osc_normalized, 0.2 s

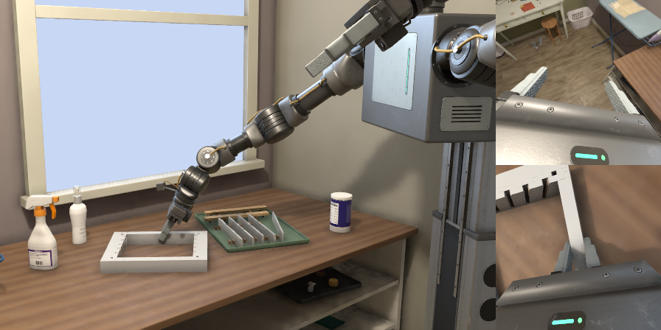R 651 -489 27, 50 -7 -86, -13 -99 0, 22. L 474 496 610, 79 7 -61, -9 -97 -23, 110. Base. Camera 742 1266 630, -20 -96 -21, -98 20 1

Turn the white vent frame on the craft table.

[-0.025, 0.098, 0.000, -0.003, -0.001, -0.118, 1.00, 0.000, 0.000, 0.000, 0.000, 0.000, 0.000, -1.00, 0.000, 0.000, 0.000]
